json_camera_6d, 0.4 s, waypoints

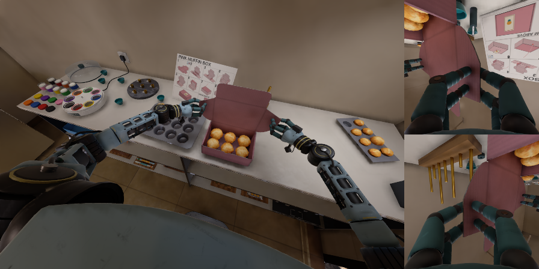R 346 -56 647, -39 -60 70, -92 32 -23, 3, tips 18 -11 129, 19 7 130, -19 11 129, -19 -7 130. L 4 -150 710, 85 -26 45, -49 -72 50, 2, tips 19 10 129, 19 -8 130, -19 -12 129, -19 6 129. Base. Head 18 55. Camera 693, 0 -57 -82
{"right": {"position": [0.346, -0.056, 0.647], "rotation": [0.088, 0.730, 0.678, -0.917, 0.325, -0.231], "gripper": 0.003, "thumb": [0.018, -0.011, 0.129], "index": [0.019, 0.007, 0.130], "middle": [-0.019, 0.011, 0.129], "ring": [-0.019, -0.007, 0.130]}, "left": {"position": [0.004, -0.150, 0.710], "rotation": [-0.194, 0.649, 0.736, -0.485, -0.715, 0.503], "gripper": 0.002, "thumb": [0.019, 0.010, 0.129], "index": [0.019, -0.008, 0.130], "middle": [-0.019, -0.012, 0.129], "ring": [-0.019, 0.006, 0.129]}, "base": [0.000, 0.000, 0.000], "head": [0.315, 0.959]}

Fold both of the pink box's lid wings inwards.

{"right": {"position": [0.327, -0.043, 0.633], "rotation": [0.049, 0.731, 0.681, -0.973, 0.189, -0.133], "gripper": 0.000, "thumb": [0.018, -0.007, 0.127], "index": [0.019, -0.006, 0.124], "middle": [-0.019, 0.001, 0.125], "ring": [-0.019, 0.004, 0.125]}, "left": {"position": [0.003, -0.128, 0.695], "rotation": [-0.169, 0.674, 0.719, -0.645, -0.628, 0.436], "gripper": 0.000, "thumb": [0.019, 0.007, 0.127], "index": [0.019, 0.003, 0.125], "middle": [-0.019, -0.004, 0.126], "ring": [-0.019, -0.003, 0.125]}, "base": [0.000, 0.000, 0.000], "head": [0.315, 0.959]}
